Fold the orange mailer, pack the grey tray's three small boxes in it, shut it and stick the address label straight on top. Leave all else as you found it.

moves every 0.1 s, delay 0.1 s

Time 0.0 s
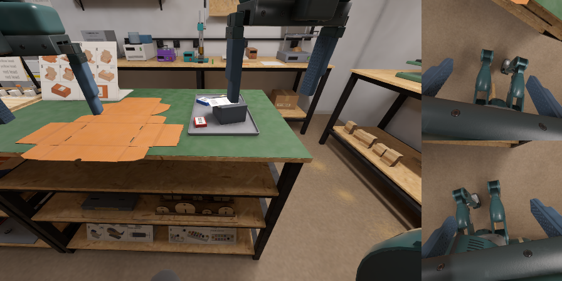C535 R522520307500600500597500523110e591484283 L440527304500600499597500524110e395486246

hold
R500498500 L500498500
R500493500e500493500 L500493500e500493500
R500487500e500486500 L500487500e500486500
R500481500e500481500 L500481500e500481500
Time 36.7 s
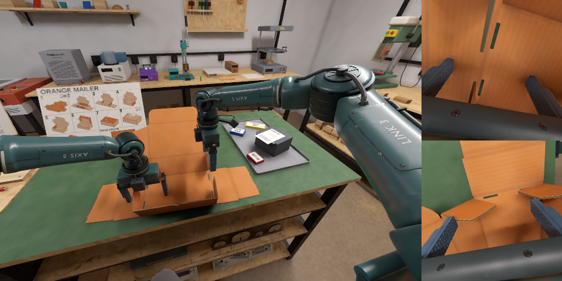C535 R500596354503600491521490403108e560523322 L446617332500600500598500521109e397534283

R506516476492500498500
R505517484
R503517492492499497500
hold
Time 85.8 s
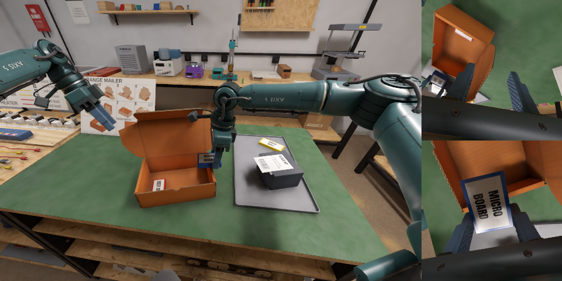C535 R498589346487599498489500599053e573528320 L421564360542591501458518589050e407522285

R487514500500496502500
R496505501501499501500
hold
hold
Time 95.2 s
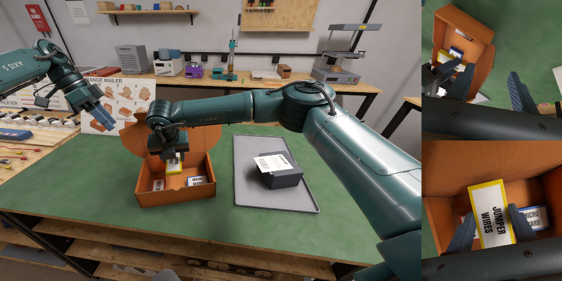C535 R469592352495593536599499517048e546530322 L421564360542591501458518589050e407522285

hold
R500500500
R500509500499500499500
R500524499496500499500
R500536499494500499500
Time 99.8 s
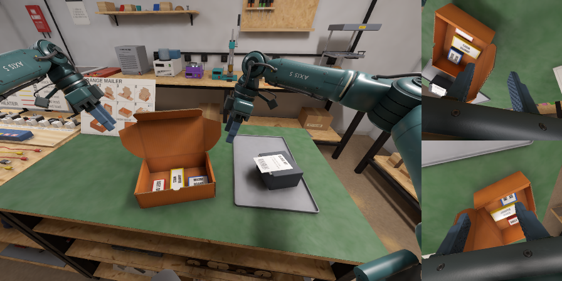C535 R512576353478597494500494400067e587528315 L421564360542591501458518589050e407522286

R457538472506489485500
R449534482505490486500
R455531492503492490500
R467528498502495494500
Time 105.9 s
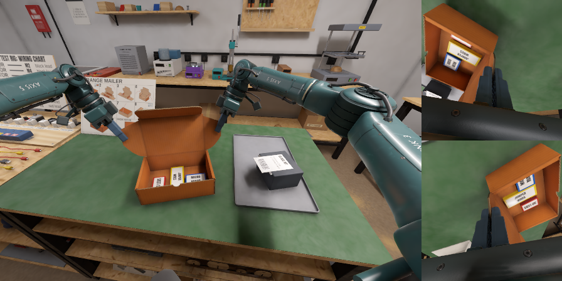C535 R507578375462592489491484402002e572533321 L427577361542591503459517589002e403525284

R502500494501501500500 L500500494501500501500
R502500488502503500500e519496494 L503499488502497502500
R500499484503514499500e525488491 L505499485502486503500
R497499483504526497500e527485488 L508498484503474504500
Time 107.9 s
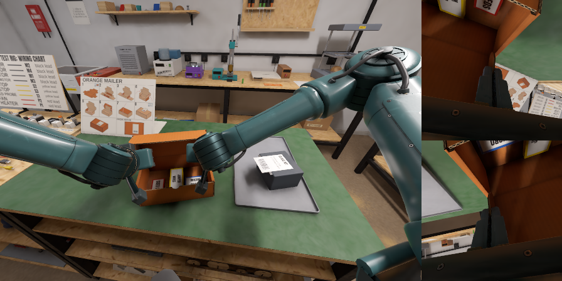C535 R497585349491560580400496492002e567518319 L444585339482560578404505474002e408498273

R506515494517496500500 L498512493516504506500e480541515
R504513496515497500500 L498511494513503505500e486536512
R503508498509499499500 L499507497508502503500e493522507
hold
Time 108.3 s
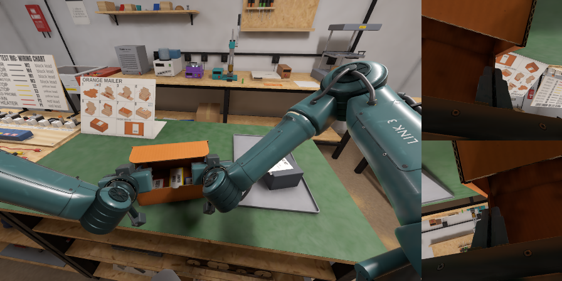C535 R498590347486542590401498485002e563524321 L444590337483542589402502480002e402513278

hold
R502501501500501500500
R501501501
hold
Le497503499
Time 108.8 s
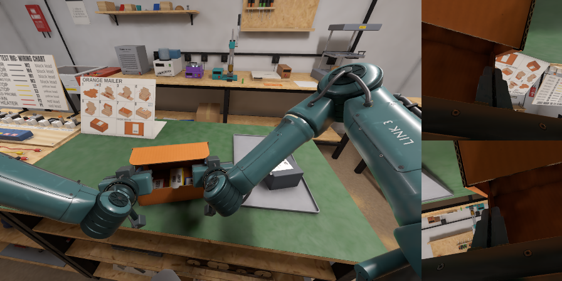C535 R498590347486542590401498485002e563524321 L444590337483542589402502480002e401513279

L499500500500499499516
Le495505499
hold
R500501500
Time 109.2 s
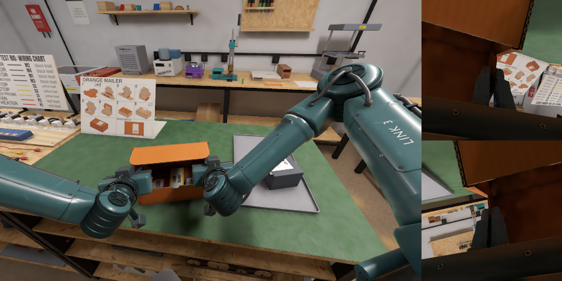C535 R498590347487542590401499486002e563524321 L444590337483542589402503480016e400515278

L501499499
L502496490e494503497
L504491481499500500500e489505493
L503491478495500500500e489497490
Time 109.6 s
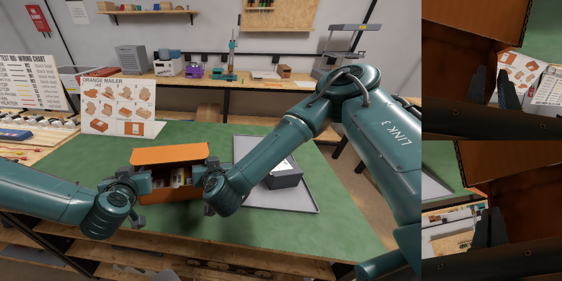C535 R498590347487542590401499486002e562524321 L444589334483543589402503479018e397516277

L498493480489500499516e487488483
L485492486483500498500e473487467
L473491491479501498540e461491453
L473487497479511502540e467488449
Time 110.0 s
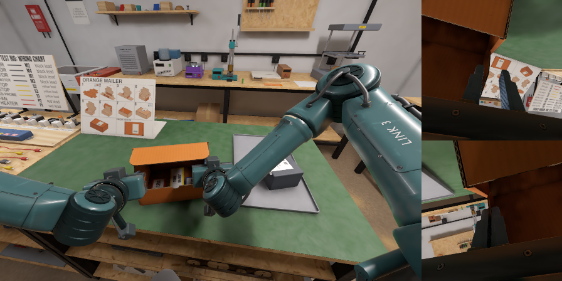C535 R498590347487542590401499486002e562524321 L440585327483559579402500479033e387511264

L480482501480522507536e480478451
L487480503482527509500e495471462
L492480504484527508500e503475474
L494481504486525508500e499490485
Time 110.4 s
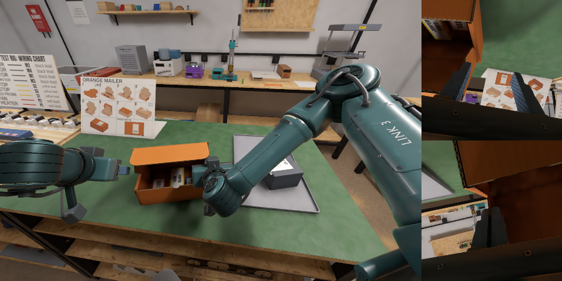C535 R498590347487542590401499486002e562524321 L433577327499578562401489512069e382501247

L496481505486526508500e494507496
L500480507484528508500e494516509
L504479508483531509500e500517522
L514481510481534510500e515508537
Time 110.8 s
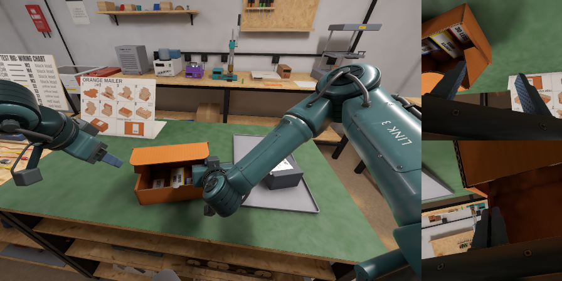C535 R498590347487542590401499486002e563524321 L432568330510590542416486552074e381506250

L525484513479538511500e533498549
L539489515479538510500e548495556
L550494515481536509500e558498557
L559501511486527506500e560501548
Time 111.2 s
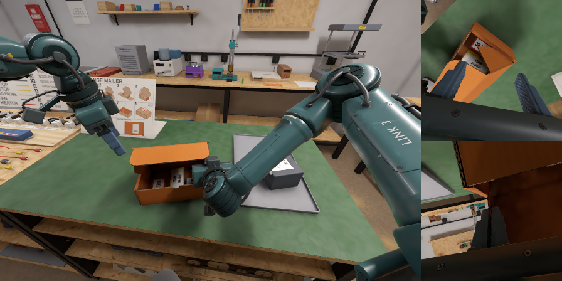C535 R498590347487542590401499486002e562524321 L444562335510599507457498590074e400505273

L566506507491517504500
L567508505494511503500
L565509505496508503500
L549516504497506502500
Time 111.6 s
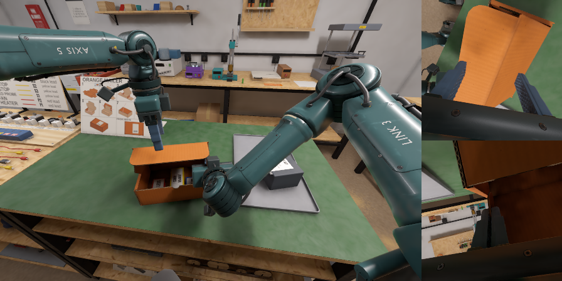C535 R498590347487542590401499486002e562524321 L472564338504600491481509598074e425508287

L528524502498504501500
L510519502
L502508501
hold
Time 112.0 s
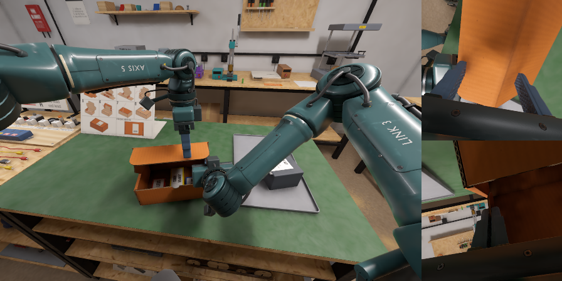C535 R498590347487542590401499486002e562524321 L483571339501599488486512598074e432512290

hold
hold
R500500500500500501516
hold
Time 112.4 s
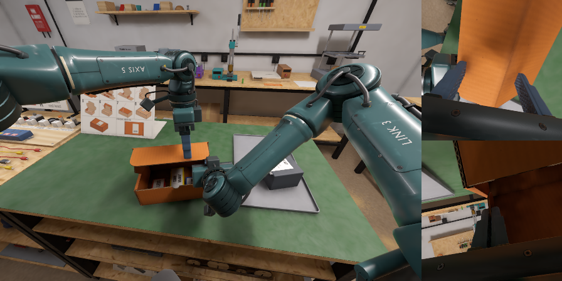C535 R498590347487542590401499486002e562524321 L483571339502599489486511598074e432512290

hold
hold
R500499498
R501494490
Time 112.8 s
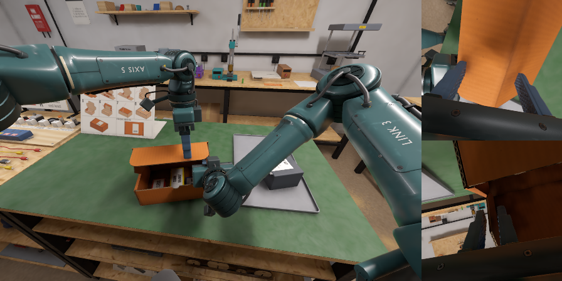C535 R498590347487542590401498486018e563524321 L483571339502599489486511598074e432512290

R503490480499500500500
R505490475494500499500
R508492477488500498516
R519492490483501497500e533481488 L501503499
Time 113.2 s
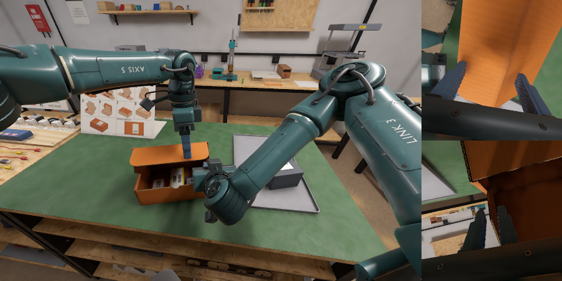C535 R500586338487547587401498486019e566521320 L483571339502599489486511598074e432512290

R528492503480499496477 L501505497500501500500
R522496515480487495500 L501508496
R511502524483474495500 L501509496
R505505529488467496500e550502473 L500510496
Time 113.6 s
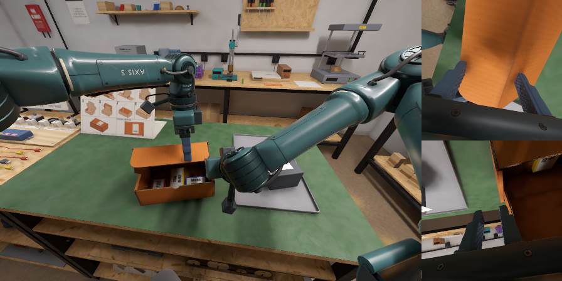C535 R509584341482570569403500475016e590516310 L483573338502599489486511598074e430513290

R504505529491466498500e531498478 L500510496
R502504524494471500500e516495486
R500503520497476502500e508498493 L500503499
R500503518498479502500e504506499
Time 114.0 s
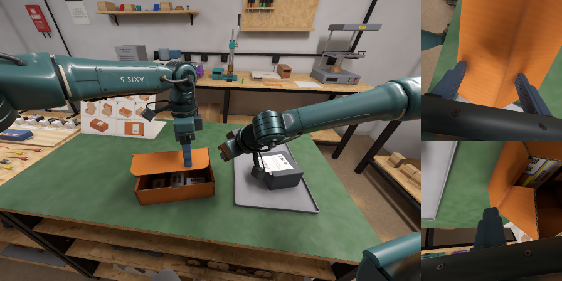C535 R510587352458578545424496435000e599515303 L483576337502599489486511598074e429513290

R499504518499479503500e506520503
R496506518500478505500e507532506
R496507518500478506500e503539509
R494507520501477507500e498544511
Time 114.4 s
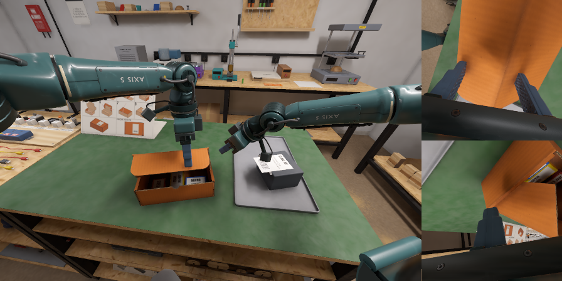C535 R510589360442576528448491415000e602527305 L483576337502599489486511598074e429513290

R491509523503475510500e492550513
R489511525505473512500e482552515 Le500499500
R486513525507474514500
R484514523507477515500
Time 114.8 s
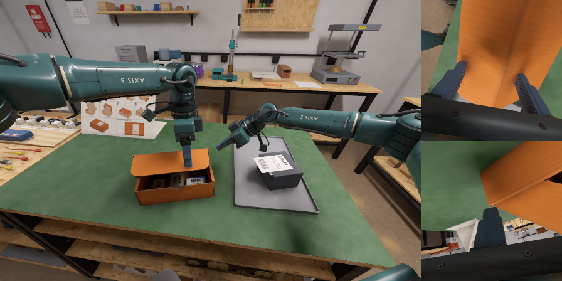C535 R506594370425566505484490402000e594548312 L483577337502599489486511598074e429513290

R475518519507480515500
R461524510507485513500
R455527502505491509500
R459524496
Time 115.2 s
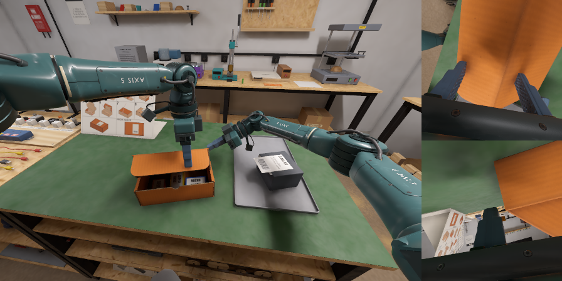C535 R492602376414549488513498401000e573562318 L483577336502599489486511598074e429513290

R473515495
R489507497
R498502500
hold
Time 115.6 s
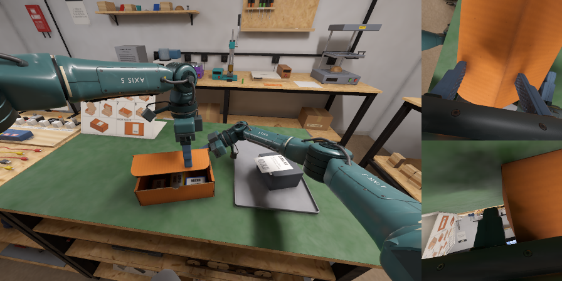C535 R483608374413548488514500401000e569565319 L483577337502599489486511598074e430513290

hold
R500500497500499500500
R500501494 L500502500501500500500
L500506503507499501500
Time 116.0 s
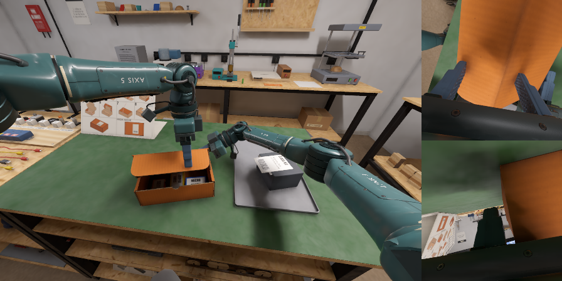C535 R483608373413548487515500401000e569565319 L483577337502599489486511598074e430513290

R500501498 L499511506514499502491
L498512508521500503500
R500500500 L498511508526500504482
L499508507525500504500e499478488
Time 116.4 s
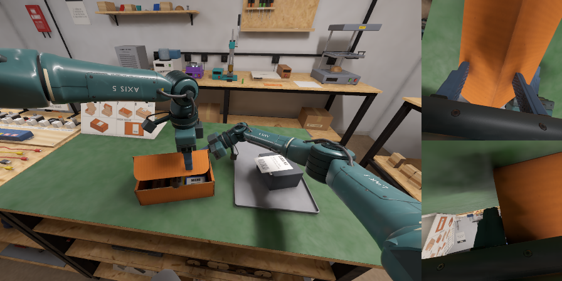C535 R483608373413548487515500401000e570565318 L483581339497598519486481597058e426507287

L499506506521500503490e505481490
L499505505516500502500e506486493
L500504504512500502497
L500504503508500501500
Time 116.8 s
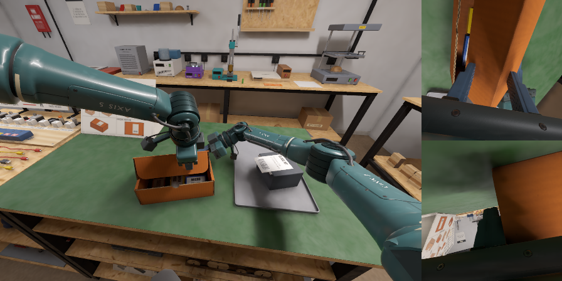C535 R483608373413548487515500401000e570565318 L483583341494590543487457589047e428500283

L500506500506500501500
L500510498508500502500
L500513497512500502500
L500514496513499502500
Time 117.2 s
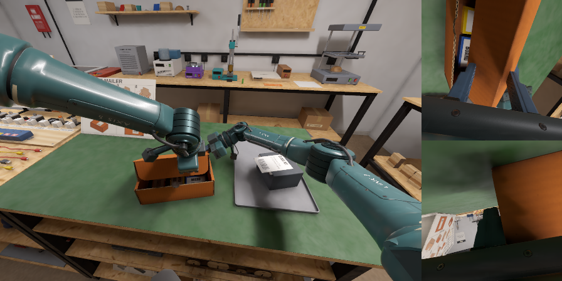C535 R483608373413548487515500401000e570565318 L483586340493584554488445583047e431498283

L500514496511499502503
L500513497507500501500
L500511497504500501500
L500507498
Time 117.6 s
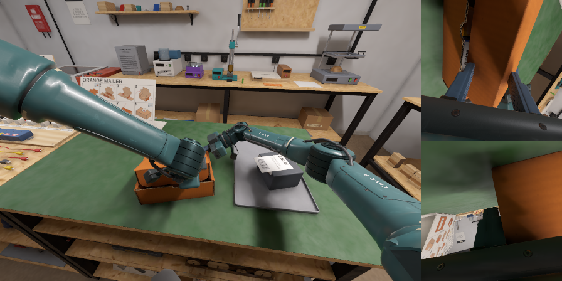C535 R483608373413548487515500401000e570565318 L483591338491577564489436576052e435499283

hold
L500501500500500500500
hold
L500501501
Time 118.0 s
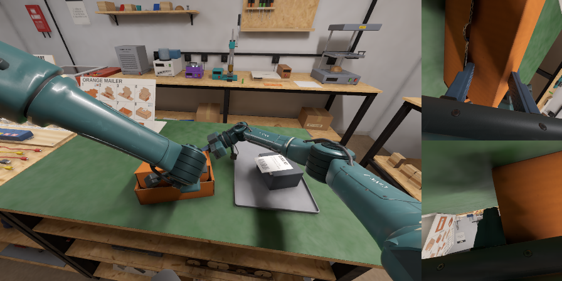C535 R483608373413548487515500401000e570565318 L483592338491576565489435575052e436500284

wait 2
L500503498485500498506
L501504494471500496516
L502503492467500495500
L502505489469500495507
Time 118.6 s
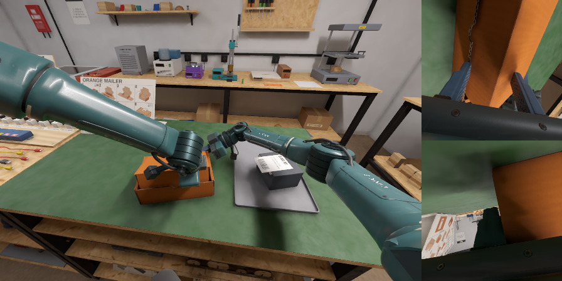C535 R483608373413548487515500401000e570565318 L483593336494590543487457589068e430503285

L502509490473500495500
L502511492478501496500
L501513495487501498500
L501515497494500499500
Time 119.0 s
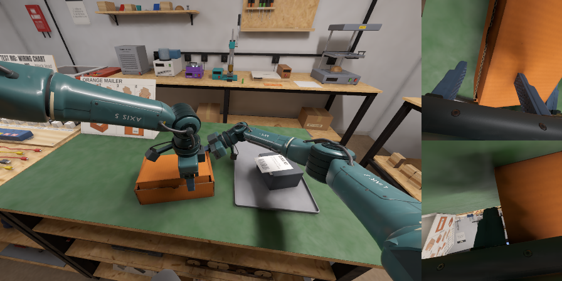C535 R483608373413548487515500401000e570565318 L484596332499600509486491599072e427513289

L500514498
L500511499
L500508499
L500508499
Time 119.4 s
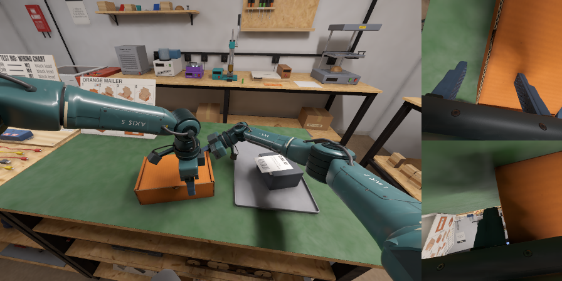C535 R483608373413548487515500401000e570565318 L484600332500600507486493599072e427515291

hold
hold
hold
R520490506 L500490499
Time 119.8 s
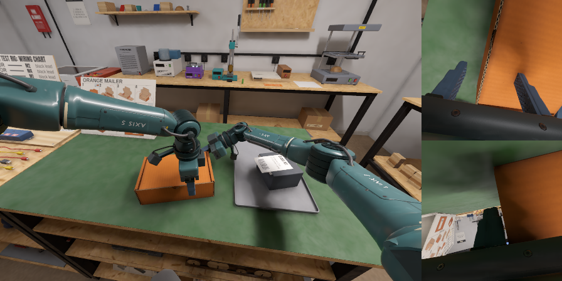C535 R483608373413548487515500401000e570565319 L484600332500600508485492599072e427515291

R540478511501499498500 L498472500497503501462
R551468507509495490500 L490463506498514501500
R550464498518489481500 L482466511498526501500
R541468489524484474500e529452496 L476478514498532501500
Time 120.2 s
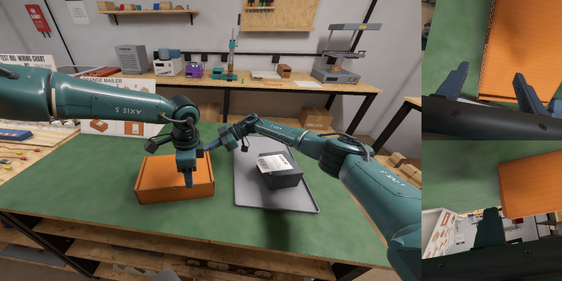C535 R499598375419557488520507402000e582554317 L481589334499600506500494600058e423512288

R532473484526479469500e519451497 L475488515498535502500
R526477481524475467500e506456498 L475492515498536502500
R524481481521472466540e496461500 L475492515498536501500
R523485481517470465540e489465501 L475493516498536501500
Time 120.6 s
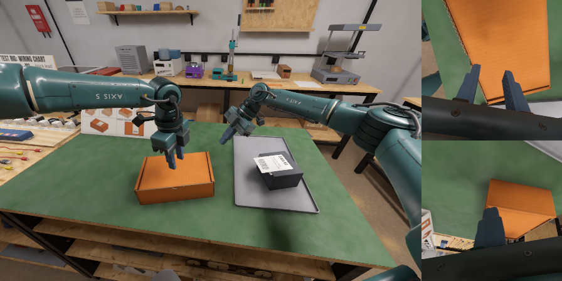C535 R513587368456589494556522421000e587535316 L471583340500600503549498587034e417515287

R523487480513469464540e484469502 L475494515499536501500
R523489480508469464533e480473503 L475492515499535501500
R523490480505468463500e477475503 L475492515499535500500
R523492481500469463500 L476493515498535500500
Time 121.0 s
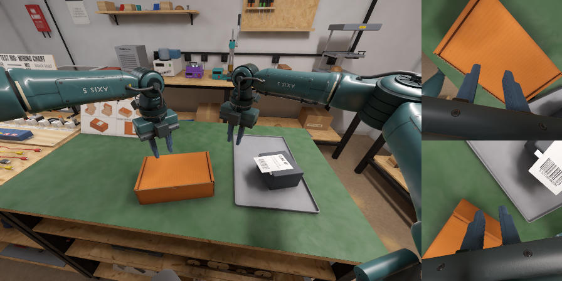C535 R523580360508600502590494457031e580523317 L460579347500600501587499550034e414518287

R523494480496469462500e471477502 L478494514499533500500
R524500480492471461500e465473500 L487497508499521500500
R525507482490475463500e465479500
R521521489492484474500e477499504
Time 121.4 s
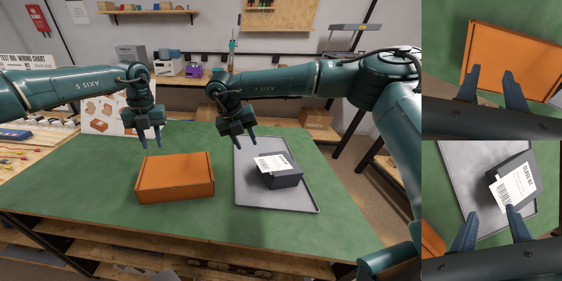C535 R534579352558581510582442500041e567513317 L453577351501600498599499514034e414520288

R515532496496493488500e491512506
R509524499 L501500501
R502509500
hold
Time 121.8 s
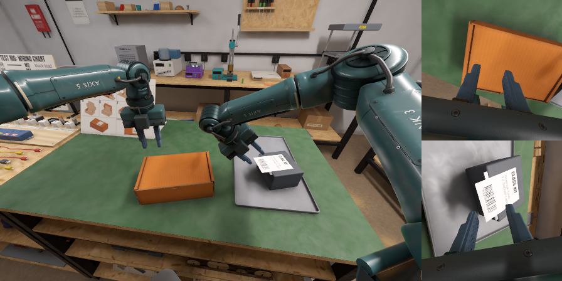C535 R539588350570571512570429512041e564517319 L453577351501600498599499514034e414520288

hold
R507510502
R514519503
R517521503
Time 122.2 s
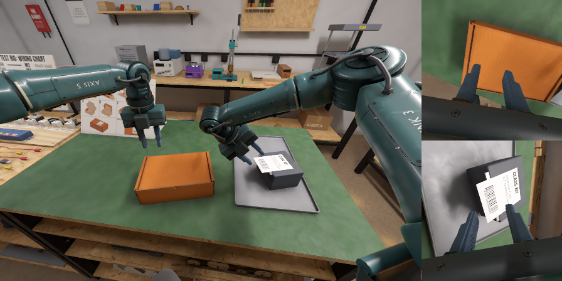C535 R541591350569571512570430512041e566519319 L453577351501600499599499514034e414520288

R514515503500500500473
R508501502
R503488500
R500488500
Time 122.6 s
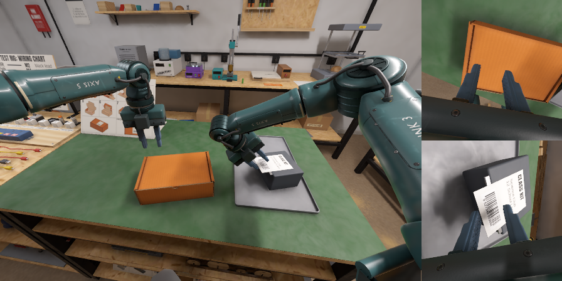C535 R546595351569571512570430512026e569519319 L453577351501600499599499514034e414520288

hold
hold
R500500500500500500486
hold
